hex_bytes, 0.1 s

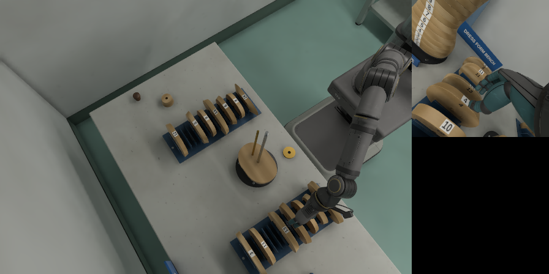R 244 1138 131, -5 100 -3, -85 -6 -53, 25, tips 13 20 104, 18 58 105, 3 58 105. Base. Camera 1302, -6 93 36, 100 6 0

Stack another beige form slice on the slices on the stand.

80180B811800800800B0B800800800800800800800800800800800800
